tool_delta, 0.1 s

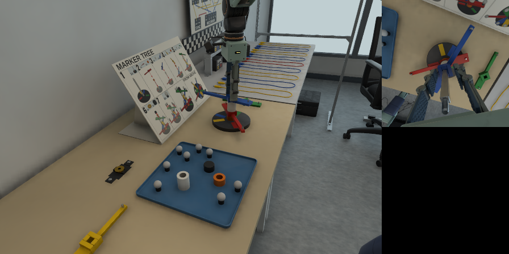R 126 367 841, -1 100 0, -13 0 99, 45. Base. Camera 491, -3 51 86, 100 5 0

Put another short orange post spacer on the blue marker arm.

R500500494500500500500 B500500500
